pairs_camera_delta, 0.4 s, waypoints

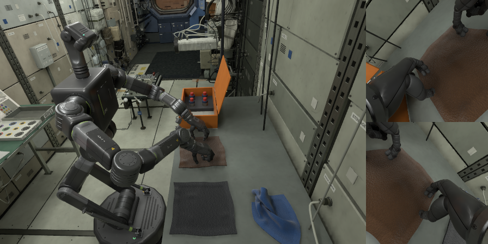R 100 195 1098, 10 83 55, 96 -23 17, 45, tips 15 17 125, 23 77 125, 6 77 125, -10 40 66, -21 39 60. L 94 92 1258, 9 83 54, -97 -4 23, 45, tips 15 -16 124, 24 -77 125, 6 -77 125, -10 -40 66, -21 -39 60. Base. Camera 797, -7 -83 -55

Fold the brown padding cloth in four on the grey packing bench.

R: position x=+1 y=+8 z=+5 grip=-1 thumb thumb_x=+0 thumb_y=+0 thumb_z=+0 index index_x=+0 index_y=+0 index_z=+0 middle middle_x=+0 middle_y=+0 middle_z=+0 ring ring_x=+0 ring_y=+0 ring_z=-1 little little_x=+0 little_y=+0 little_z=-1 | L: position x=+1 y=+8 z=+5 rotation rx=+0.4 ry=+0.3 rz=-0.5 thumb thumb_x=+0 thumb_y=+0 thumb_z=+0 index index_x=+0 index_y=+0 index_z=+0 middle middle_x=+0 middle_y=-1 middle_z=+0 ring ring_x=+0 ring_y=+0 ring_z=+0 little little_x=+1 little_y=+0 little_z=-1 | base forward=+0 left=+0 turn_left=+0.0
